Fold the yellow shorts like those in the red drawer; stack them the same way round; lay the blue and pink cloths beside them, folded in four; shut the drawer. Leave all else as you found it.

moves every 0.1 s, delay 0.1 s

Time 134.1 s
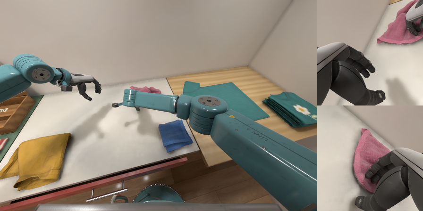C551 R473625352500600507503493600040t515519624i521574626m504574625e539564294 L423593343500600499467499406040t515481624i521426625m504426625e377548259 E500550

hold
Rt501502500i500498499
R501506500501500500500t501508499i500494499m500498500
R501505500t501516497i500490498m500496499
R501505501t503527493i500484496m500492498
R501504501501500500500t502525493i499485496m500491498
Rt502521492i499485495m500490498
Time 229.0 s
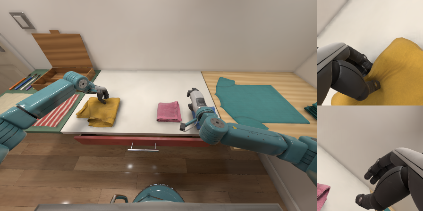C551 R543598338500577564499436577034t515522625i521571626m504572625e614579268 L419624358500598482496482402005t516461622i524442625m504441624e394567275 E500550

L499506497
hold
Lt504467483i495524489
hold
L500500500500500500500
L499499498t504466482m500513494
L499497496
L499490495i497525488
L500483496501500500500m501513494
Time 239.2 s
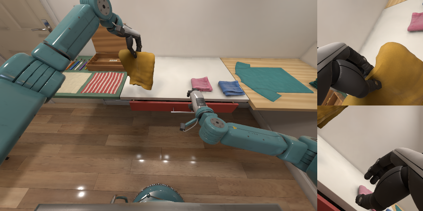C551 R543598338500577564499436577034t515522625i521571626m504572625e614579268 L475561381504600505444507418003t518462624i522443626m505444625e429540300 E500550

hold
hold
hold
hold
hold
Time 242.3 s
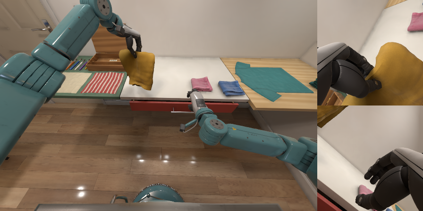C551 R543600338500576565499435576034t515522625i521571626m504572625e614579267 L475561381504600505444507418003t518462624i522443626m505444625e429540300 E500550

R504536496503500500500
R503539497504500500500e496513489
R502538500503501501500e494512493
R501538504502501501500e490513496
R500537508502501500500e488513498
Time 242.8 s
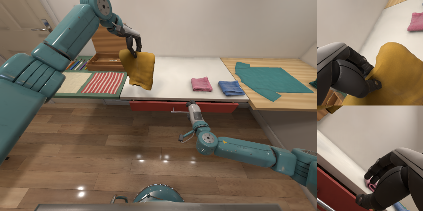C551 R545619337500573568500432573034t515522625i521571626m504572625e613585261 L475561381504600505444507418003t518462624i522443626m505444625e429540300 E500550

R500533511502501500500
R500528512
R500521510501500500500
R500514508
R500507504
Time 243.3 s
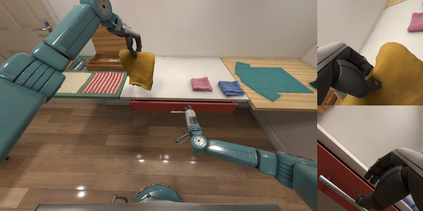C551 R545633343501571571501429571034t515522625i521571626m504572625e607591261 L475561381504600505444507418003t518462624i522443626m505444625e429540300 E500550

hold
R500500500
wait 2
R500504503
R501509507500501500500
R502514512
R501517514
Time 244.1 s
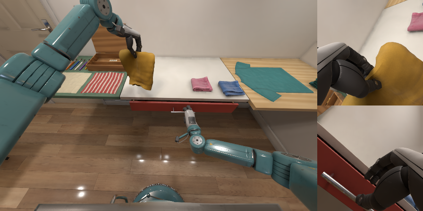C551 R545636345501571570501429571034t515522625i521571626m504572625e605593262 L475561381504600505444507418003t518462624i522443626m505444625e429540300 E500550

R501517514
R501515512501500500500e490502507
R501511509
R501508506
R500504503
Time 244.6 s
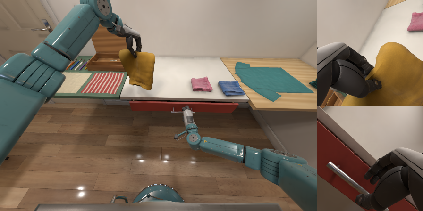C551 R545644351501570571502429570034t515522625i521571626m504572625e599594265 L475561381504600505444506418003t518462624i522443626m505444625e429540300 E500550

R500501501
hold
hold
R500501501
R500503502
R500504504
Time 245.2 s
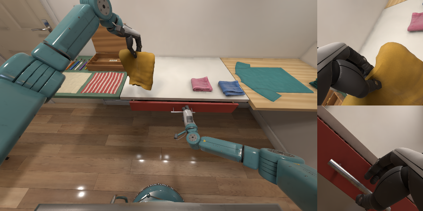C551 R545645352501570571502429570034t515522625i521571626m504572625e598595265 L475561381504600505444507418003t518462624i522443626m505444625e429540300 E500550

R500505504
R500504504499500500500
R500504504
R500504504
R500505504
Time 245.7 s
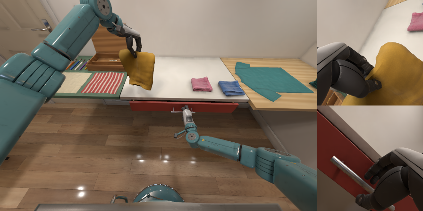C551 R545648354501571570501430571034t515522625i521571626m504572625e596595266 L475561381504600505444507418003t518461624i522443626m505444625e429540300 E500550

R500503503
hold
hold
Rt500501500i500498500m500499500
Rt500505500i500494500m500495500
hold
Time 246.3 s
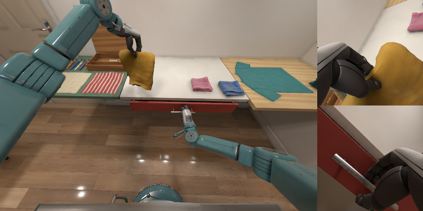C551 R545649355501571570501430571033t515523625i521570626m504571625e595596266 L475561381504600505444507418003t518461624i522443626m505444625e429540300 E500550

Rt500505500i500494500m500495500
Rt500505500i500494500m500495500
Rt500505500i500494500m500495500
Rt500505500m500495500
Rt500505500i500499499m500494500
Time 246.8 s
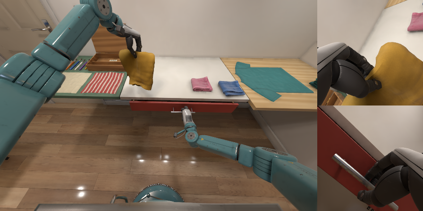C551 R545649355501571571502429571017t515531625i521562626m504563626e595596266 L475561381504600505444507418003t518461624i522443626m505444625e429540300 E500550

Rt500505500m500499500
Rt500505500
Rt500505500
Rt499505500m500500499
Rt499505500i500499500
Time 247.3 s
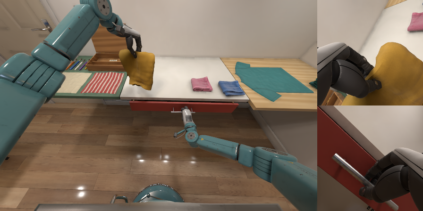C551 R545649355501571570501430571009t516538625i521563625m504562626e595596266 L475561381504600505444507418003t518461624i522443626m505444625e429540300 E500550

Rt500502499i500498500m500497499
Rt502513494i499490497m500493498
Rt504526486i499481492m500488495
Rt505535479i498475488m501485493
Rt504533481
Rt504530482
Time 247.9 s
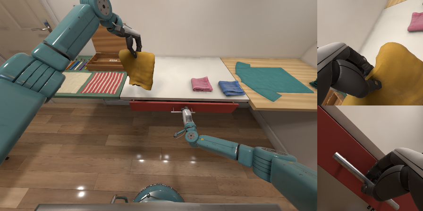C551 R546650355502571570501430571000t516545622i523560625m504560625e595596266 L475561381504600505444506418003t518461624i522443626m505444625e429540300 E500550

Rm500490495
Rt503528483i493479490
hold
hold
hold
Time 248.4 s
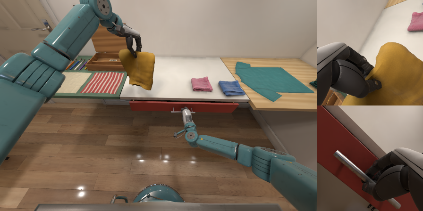C551 R546650356502572570502430572000t516547622i523558624m505557624e594596266 L475561381504600505444506418003t518461624i522443626m505444625e429539299 E500550

hold
R499494495
R499494491
R499494485
R499494477
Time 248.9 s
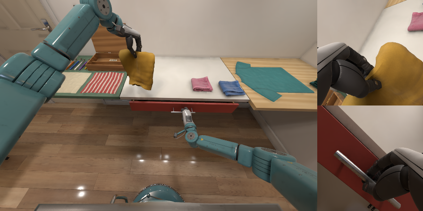C551 R546650355502572570502430572000t515547621i523559624m505557624e595596266 L475561381504600505444506418003t518461624i522443626m505444625e429539299 E500550

R499494473
R499494471
R499494471
R499494471
R499495471
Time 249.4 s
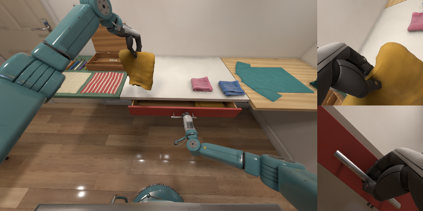C551 R545650344501572570502430572000t515547621i523559624m505557624e599597260 L475561381504600505444506418003t518461624i522443626m505444625e429540299 E500550

R499495471
R499495470
R499495470
R499495470
R499495470
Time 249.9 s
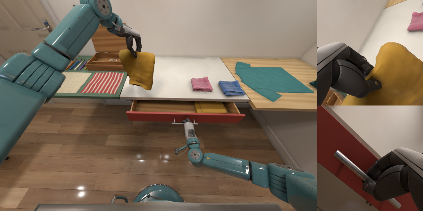C551 R545650332501572570502430572000t515547621i523559624m505557624e602598254 L475561381504600505444506418003t518461624i522443626m505444625e429540299 E500550

R499495471
R499495471
R500495470
R500495470
R500496470
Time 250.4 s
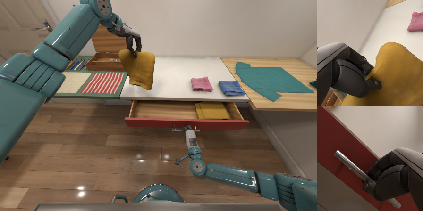C551 R545650320501572570502430572000t516547621i523559624m505557624e605599248 L475561381504600505444506418003t518461624i522443626m505444625e429540299 E500550

R500496470
R500496470
R500496470
R500496470
R500496470
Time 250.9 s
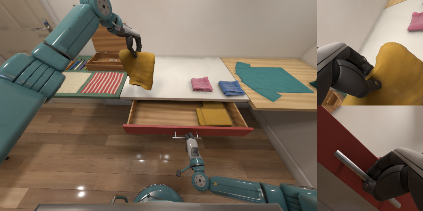C551 R545651308501571570502430571000t516548621i523559624m505557624e607600242 L475561381504600505444506418003t518461624i522443626m505444625e429540299 E500550

R500496471
R500496473
R500496476
R500496480
R501496484
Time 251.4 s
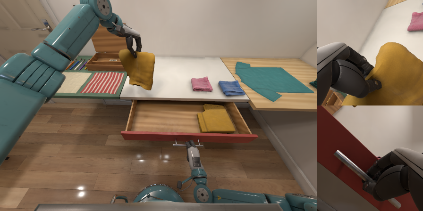C551 R545651298501571570502430571000t516548621i523559624m505557624e608600236 L475561381504600505444506418003t518461624i522443626m505444625e429540299 E500550

hold
hold
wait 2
R501496492
R501496490
R500496488
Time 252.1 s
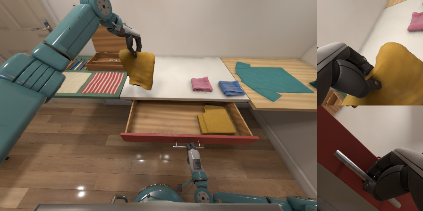C551 R545651296501571570502430571000t516548621i523559624m505557624e608600235 L475561381504600505444506418003t518461624i522443626m505444625e429540299 E500550

R500496487
R501496487
R501496487
R501496487
R500496487
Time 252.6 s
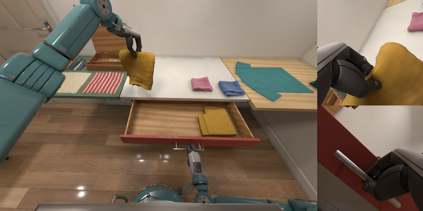C551 R545651293501571570502430571000t516548621i523559624m505557624e608600234 L475561381504600505444506418003t518461624i522443626m505444625e429540299 E500550

R500496487
R501496487
R501496487
R501496487
R501496487
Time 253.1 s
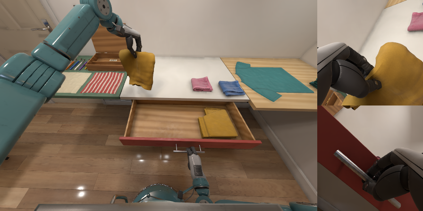C551 R545651290501571570502430571000t516548621i523559624m505557624e608600232 L475561381504600505444506418003t518461624i522443626m505444625e429540299 E500550

R501496486
R501496486
R501496487
R501496488
hold
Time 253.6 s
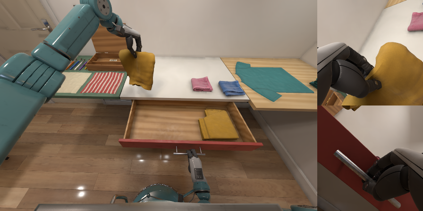C551 R545651288501571570502430571000t516548621i523559625m505557624e608600230 L475561381504600505444506418003t518461624i522443626m505444625e429540299 E500550

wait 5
Rt504523487i497481492m500491496
R501495491t501510495i498492497m500496498
Rt500499500i500499500m500500499
R501494492i501500500m500501500
Rt500499500i500500499m500500499
R500495495t500499499i500499499m500499498
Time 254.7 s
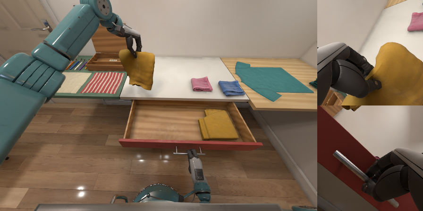C551 R545650287502571570502430571004t516545622i524565626m505563627e609600230 L475561381504600505444506418003t518461624i522443626m505444625e429540300 E500550

R499496496t500496500i499500499m500500498
R499497495t499483501i499507499m500506497
R500497495t499477502i499511499m499509498
R500496496t500482502i498511499m499508498
R500494495t500492501i498504500m499504500
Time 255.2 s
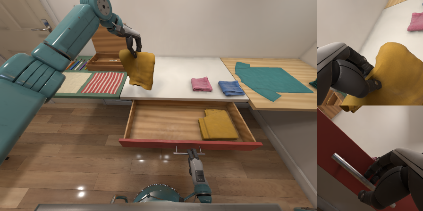C551 R545648286501571570501430571032t515526624i523574625m504572624e609600230 L475561381504600505444507418003t518461624i522443626m505444625e429540300 E500550

R500492493i498498501m500498501
R500488490i499494501e505496499
R500484489t500501500i500501500m500501500
R502478491501499500500t500499500i500498500m500499500
R504473494501497500500t500497500i500501500m500502500
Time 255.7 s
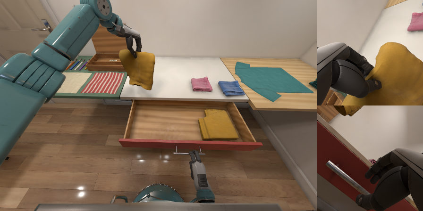C551 R545642281501571570501430571037t515522624i521575625m504573625e611598229 L475561382504600505444507418003t518461624i522443626m505444625e429540300 E500550

R510466497501495499500
R516461500501494499500t500496500i500502500m500503500
R525463510500491500500t500496500i500503500m500503500
R532470521498489500500t500497500
R537475530496488499500t500496500i500503500m500504500
